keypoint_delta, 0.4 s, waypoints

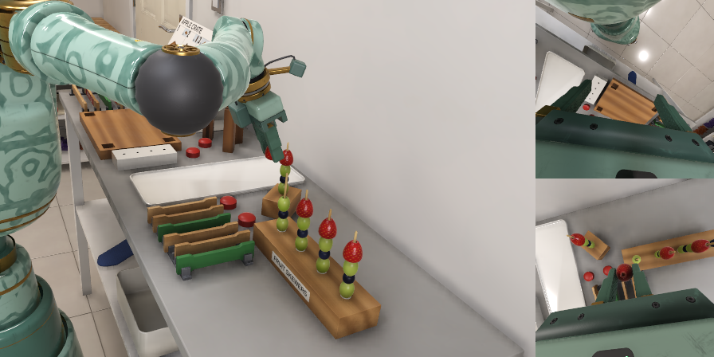R 37 352 849, 35 92 18, 47 -1 -88, 26. L -457 266 1142, 0 100 0, -74 0 67, 110. Base. Camera 548, 4 43 90, 100 -8 0

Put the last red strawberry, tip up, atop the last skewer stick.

R499502490502502494498501502 L500500501 B500500500
